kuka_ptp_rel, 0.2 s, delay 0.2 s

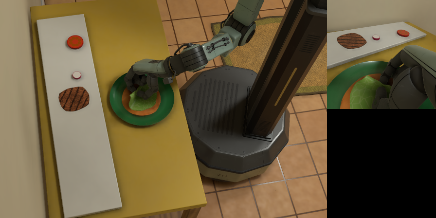R joints -62 5 118 -38 -96 87, 422 378 13, 21 39 -89, 87 -49 -1, 0, tips 23 44 128, 26 62 131, 8 54 76, -14 52 67. Torso joints 596. Camera 293 1211 1423, 2 -49 -87, -98 -17 8

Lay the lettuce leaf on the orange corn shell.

PTP_REL {A1 0.28, A2 0.04, A3 0.02, A4 0.14, A5 0.11, A6 -0.23}
GRIP(6.2)
SET_thumb({thumb_x -0.6, thumb_y -13.0, thumb_z 2.5})
SET_index({index_x -2.5, index_y 17.8, index_z 2.4})
SET_middle({middle_x 0.0, middle_y -0.7, middle_z 7.8})
SET_ring({ring_x 0.1, ring_y -1.6, ring_z 7.2})
